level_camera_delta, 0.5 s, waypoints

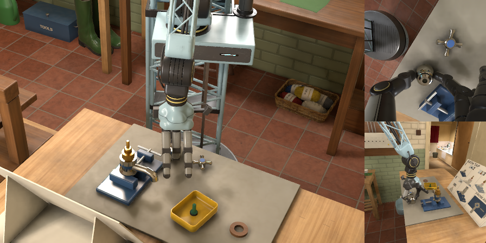R 19 1106 1252, 0 100 0, 8 0 -100, 41, tips 0 -34 175, 30 124 157, 0 30 178, -30 124 158. Base. Camera 1144, 2 63 78, 100 -4 0

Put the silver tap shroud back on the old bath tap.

R500489500500495500482t500530489i500486512m500457481r500486511 B500500500
